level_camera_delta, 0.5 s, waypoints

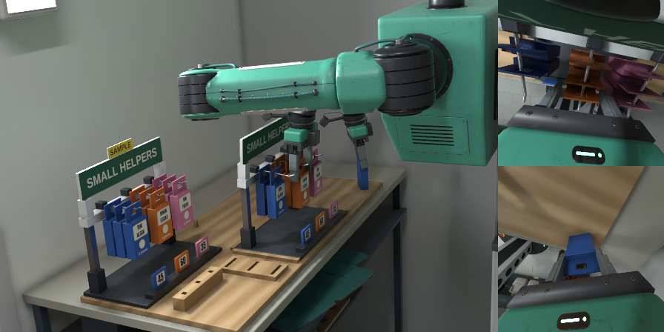R 297 625 1997, 14 99 0, -3 0 100, 55. L 91 538 1669, -6 100 3, 47 0 89, 72. Base. Camera 724, -2 29 96, 100 8 0

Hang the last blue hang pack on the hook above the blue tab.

R479470452500500500498 L503461497 B500500500
